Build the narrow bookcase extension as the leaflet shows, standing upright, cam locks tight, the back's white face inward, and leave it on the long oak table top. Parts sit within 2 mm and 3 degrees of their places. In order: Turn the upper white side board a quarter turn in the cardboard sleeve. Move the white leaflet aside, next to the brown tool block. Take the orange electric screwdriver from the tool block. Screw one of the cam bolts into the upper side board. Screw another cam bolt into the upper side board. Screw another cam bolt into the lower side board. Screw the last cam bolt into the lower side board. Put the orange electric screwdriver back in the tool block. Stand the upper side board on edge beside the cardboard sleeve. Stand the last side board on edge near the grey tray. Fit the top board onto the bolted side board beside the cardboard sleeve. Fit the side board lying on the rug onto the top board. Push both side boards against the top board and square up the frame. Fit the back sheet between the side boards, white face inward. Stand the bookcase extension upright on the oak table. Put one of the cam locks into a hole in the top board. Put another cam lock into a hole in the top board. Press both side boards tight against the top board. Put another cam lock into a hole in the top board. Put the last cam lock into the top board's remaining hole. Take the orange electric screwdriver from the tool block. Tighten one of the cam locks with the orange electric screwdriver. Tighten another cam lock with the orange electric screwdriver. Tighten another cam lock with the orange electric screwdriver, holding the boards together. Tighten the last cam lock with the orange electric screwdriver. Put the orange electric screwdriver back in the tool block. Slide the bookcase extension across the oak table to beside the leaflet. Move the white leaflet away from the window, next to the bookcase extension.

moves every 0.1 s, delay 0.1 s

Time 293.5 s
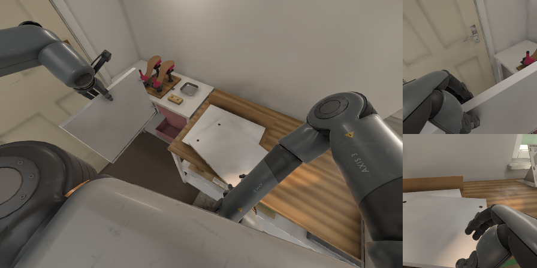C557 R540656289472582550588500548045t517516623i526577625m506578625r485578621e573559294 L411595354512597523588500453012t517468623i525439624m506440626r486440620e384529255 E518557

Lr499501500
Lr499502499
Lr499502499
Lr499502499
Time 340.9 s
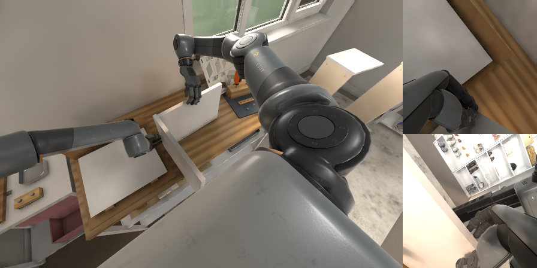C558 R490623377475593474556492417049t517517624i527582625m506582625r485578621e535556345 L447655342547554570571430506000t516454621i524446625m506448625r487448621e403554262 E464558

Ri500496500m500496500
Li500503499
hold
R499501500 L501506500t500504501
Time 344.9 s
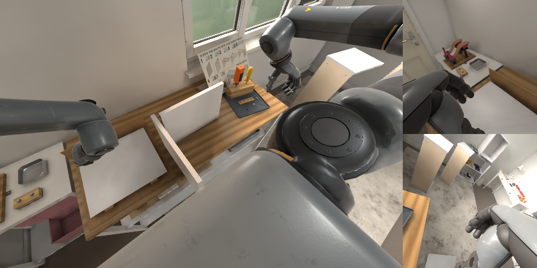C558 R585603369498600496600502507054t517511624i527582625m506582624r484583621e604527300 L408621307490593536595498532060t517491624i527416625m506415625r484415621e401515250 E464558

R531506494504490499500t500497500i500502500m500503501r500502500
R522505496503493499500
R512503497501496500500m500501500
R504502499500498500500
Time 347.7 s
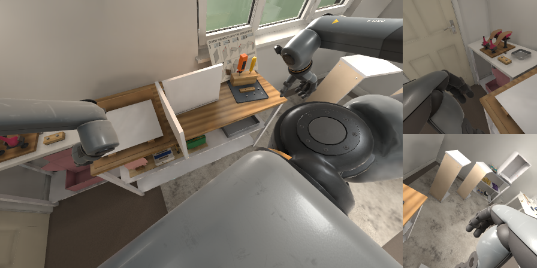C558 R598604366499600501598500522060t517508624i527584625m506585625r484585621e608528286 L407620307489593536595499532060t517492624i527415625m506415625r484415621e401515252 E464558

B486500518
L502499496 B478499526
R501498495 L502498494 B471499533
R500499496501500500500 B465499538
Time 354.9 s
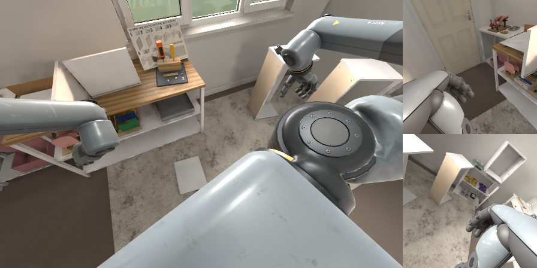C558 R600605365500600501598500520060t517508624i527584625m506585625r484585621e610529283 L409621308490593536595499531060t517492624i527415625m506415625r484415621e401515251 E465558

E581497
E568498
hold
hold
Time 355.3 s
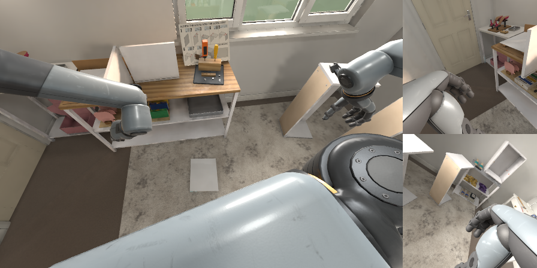C557 R635605330500600501600500490060t517508624i527584625m506585625r484585621e620529248 L435621332501593537600499501060t517492624i527415625m506415625r484415621e412515280 E482557

hold
hold
hold
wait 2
R494507501500500502500 L491500501500498500500
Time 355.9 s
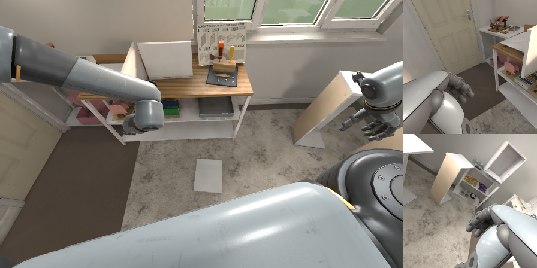C557 R641605321500600501599500484060t517508624i527584625m506585625r484585621e621529241 L442621336503593537600499495060t517492624i527415625m506415625r484415621e415515286 E486557

R487515503500500504500 L481498502501497500500
R479522505501499506500t500504500i500498500m500499500 L471497503501495500500
R473527506501499507500t500501500i500499500r500499500 L464496503501494500500
R469532506501499508500t500503500i500499500 L459496504502493501500
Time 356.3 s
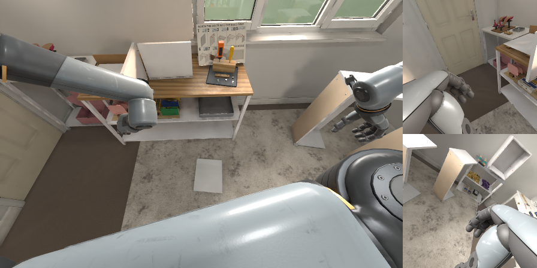C557 R635611322494600501599506484059t517509624i527584625m506585625r484585621e621529243 L434620337501593538600499499060t517492624i527415625m506415625r484415621e411515283 E486557

R466536507501499510500t500500499m500499500e503504519 L458495504502492501500
R465538508501499510500 L458495504501492501500e475503480
R466537508502499510500r500499500 L459495504501493500500e476505480
R466537507501499510500 L460496504502493500500e482502482
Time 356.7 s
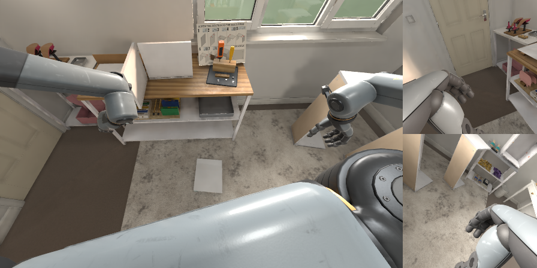C557 R621626325481598502597519486056t517511623i527583625m506584625r484584621e622529253 L416617339496592540599500510060t517492624i527415625m506415625r484415621e402515276 E486557

R465537507501499511500t500501501r500499500 L464496503502493501500e484503484
R465538507501499511500i500499500m500499500 L473497503501495501500e487503487
R466538507501499510500r500499500 L481498503501497501500
R465538507501499510500t500504500i500498500 L491500501
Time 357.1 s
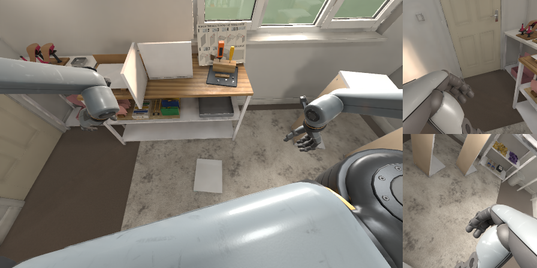C557 R605642329466594504593534488056t517511624i527583625m506583625r484583621e621530269 L401615340492591541598500520060t517492624i527415625m506415625r484415621e395517270 E486557

R465537508502499510500t500501500m500499500r500499500e492511533 L498501500500499500500
R466537508502499510500t500503500i500498500m500498500 L500501500
R465538506501499511500t500499500i500499500r500499500
R465537508501499511500
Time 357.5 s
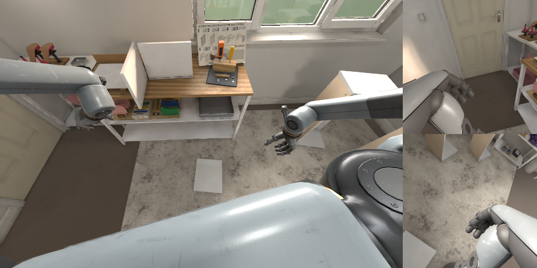C557 R589658332453588505587548490052t517513624i527581625m506582625r484582621e617535286 L398615340491591541598500521060t517492624i527415625m506415625r484415621e394517268 E486557

R465537507501500510500t500499500r500499500
R466537507502500510500
R467536507502499509500r500499500
R470532507501499508500t500504500i500498500m500498500
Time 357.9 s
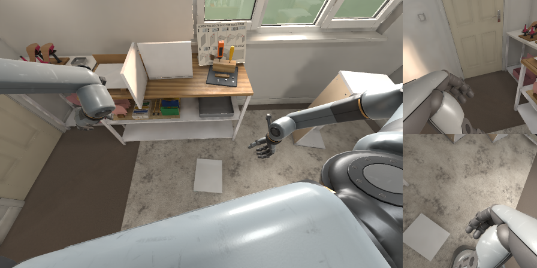C557 R573674335439579506579561491052t517512624i527581625m506581625r484581621e611547299 L398615340491591541598500521060t517492624i527415625m506415625r484415621e394517268 E486557

R475527506501499507500t500501500i500499500m500499500
R482521504501500506500
R487516503501500504500
R493509502501500502500
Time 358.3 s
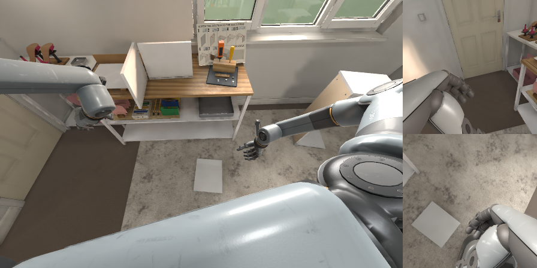C557 R562685338431572506572569493049t517514624i527580625m506580625r484581621e606559304 L398615340491591541598500521060t517492624i527415625m506415625r484415621e394517268 E486557

hold
hold
hold
R500502500 L500502500
R500504500 L500504500
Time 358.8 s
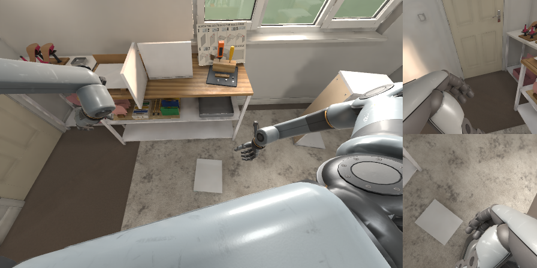C557 R560687338430571506570571494050t517514624i527580625m506580625r484581621e605561304 L398615340491591541598500521060t517492624i527415625m506415625r484415621e394517269 E486557

R500507500e500502501 L500507500e500504498
R500511500e500506501 L500511500e500508497
R500514500e501509500 L500514500e499512497
R501516500e502512499 L500516500e499514498
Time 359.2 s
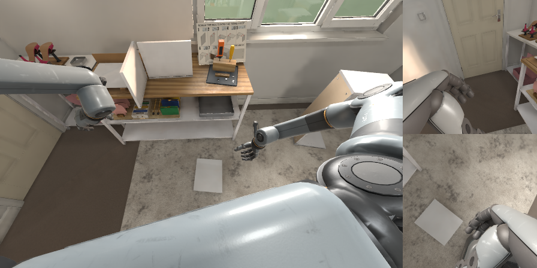C557 R560688338430571506571571494050t517514624i527580625m506580625r484581621e605561305 L398615340491591541598500521060t517492624i527415625m506415625r484415621e394517269 E486557

R501519500e501515499 L500519500e499517498
R500523500e501518500 L500522500e500519499
R500526500e500521500 L500525500e500520500
R500525500e500521500 L500526500e500520500
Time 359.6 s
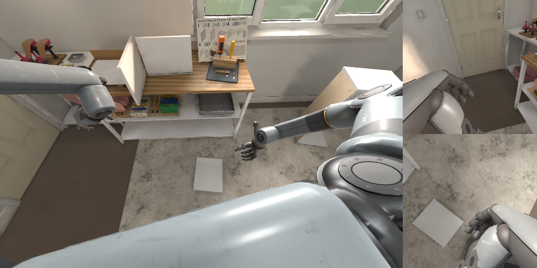C557 R560688338430571506571571494050t517514624i527580625m506580625r484581621e605561305 L398616341491591541598500521060t517492624i527415625m506415625r484415621e394517269 E486557

R500523500e501518500 L500524500e500519499
R500523500e501518500 L500522499e500519498
R501523500e501519500 L501522500e499520498
R501522500e501518499 L500522500e499520498
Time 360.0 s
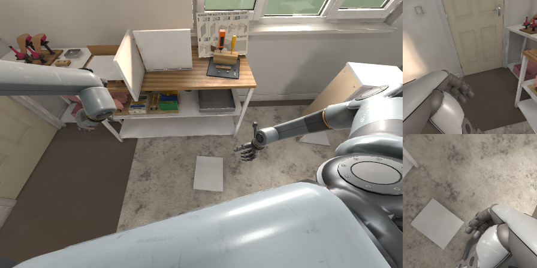C557 R560689338430571506570571494050t517514624i527580625m506580625r484581621e604562305 L398617340491591541598500521060t517492624i527415625m506415625r484415621e394518269 E486557

R500520500e501517499 L500520500e499518498
R500519501e501515500 L500519500e500516498
R500521501e501516500 L500521499e500517498
R500521500e501517500 L500521500e500518498
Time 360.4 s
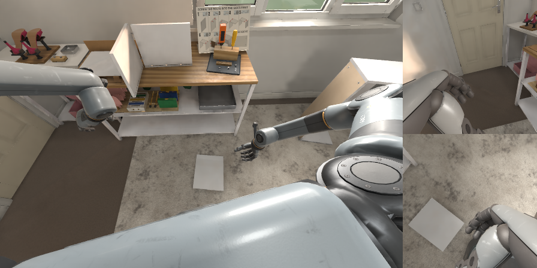C557 R560689338430571506571571494050t517514624i527580625m506580625r484581621e604562304 L398617340491591541598500521060t517492624i527415625m506415625r484415621e394518269 E486557

R500522500e501517499 L500521500e499519498
R500521500e501517500 L500521500e499518498
R500521500e501516500 L500521500e500518498
R500522500e501518500 L500522500e500519498
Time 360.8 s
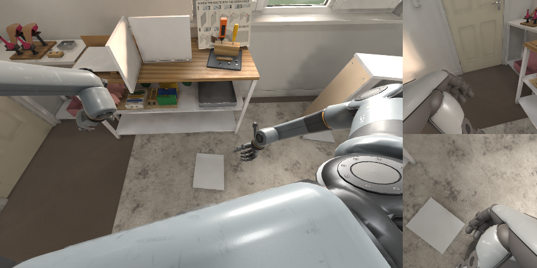C557 R560689338430571506571571494050t517514624i527580625m506580625r484581621e604563305 L398617340491591541598500521060t517492624i527415625m506415625r484415621e394518269 E486557

R501522500e502518499 L500522500e499519498
R501521500e502517499 L500521500e499518498
R500520500e501516500 L500520500e499518498
R500520500e501516500 L500520500e500518498
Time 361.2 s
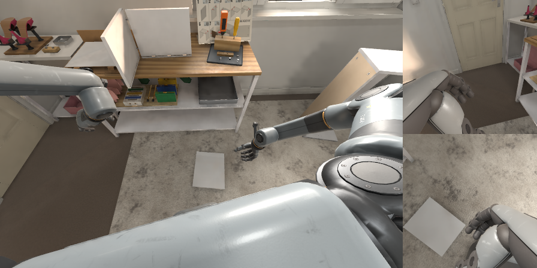C557 R560689338430571506571571494050t517514624i527580625m506580625r484581621e604562304 L398617340491591541598500521060t517492624i527415625m506415625r484415621e394518269 E486557

R500522501e501518500 L500522500e500519498
R500523500e501519499 L500523500e499520498
R500522500e501517499 L500521500e499518498
R500520500e501516500 L500520500e500517498
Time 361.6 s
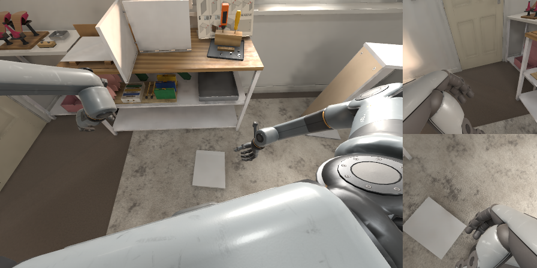C557 R560689338430571506571571494050t517514624i527580625m506580625r484581621e604562304 L398617340491591541598500521060t517492624i527415625m506415625r484415621e394518269 E486557

R500521500e501517500 L500522499e500519498
R500523500e501519500 L500523500e499520498
R501522500e501518499 L500522500e499519498
R500520500e501516500 L500520500e500517498
